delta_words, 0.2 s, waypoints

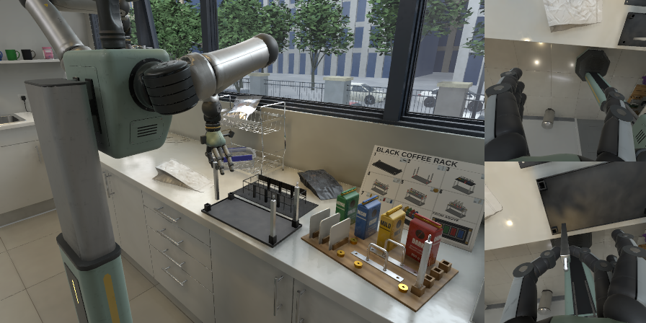R -117 438 1165, 1 100 -2, 64 -2 -77, 8, tips 0 -14 144, 23 78 145, 0 12 146, -23 78 145. L -505 111 1398, 0 100 0, 71 0 -70, 126, tips 0 76 145, 23 -74 147, 0 -74 147, -23 -74 147. Base. Camera 661, -1 34 94, 100 2 0

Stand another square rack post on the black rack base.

R left 34 down 12 away 9 ccw 7 close 8t500511495i500500500m500482491r500500500 L left 1 tipaway 0 B500500500
